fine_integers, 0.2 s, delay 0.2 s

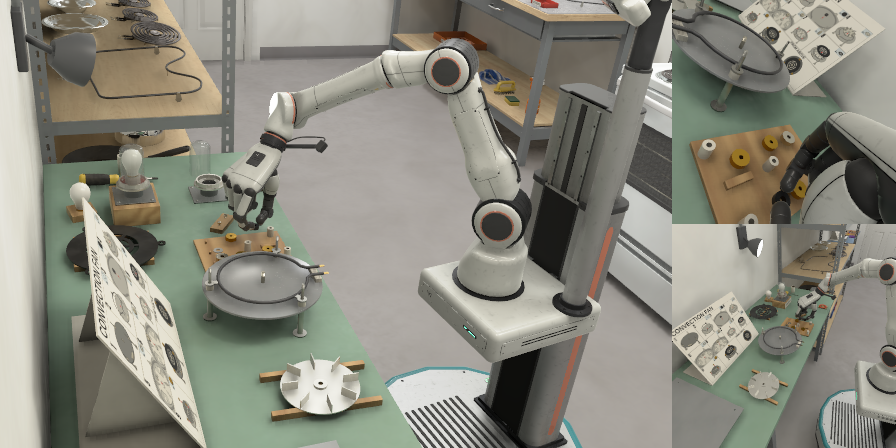R 529 -321 38, 5 4 -100, 88 47 6, 5, tips 25 47 155, 25 83 157, 9 65 89, -14 61 79, -31 59 72. Base. Camera 1146 1112 919, -44 -76 -48, -88 47 8
52907,-32131,3764,15997,26717,901,548,2467,4685,15489,2536,8274,15739,926,6452,8886,-1397,6130,7939,-3127,5930,7229,0,0,0

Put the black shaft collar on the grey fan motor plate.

53612,-30319,9070,16068,26706,857,0,2461,5433,15197,2660,7543,15392,928,6455,8876,-1413,6167,7905,-3075,5928,7234,-11,10,0
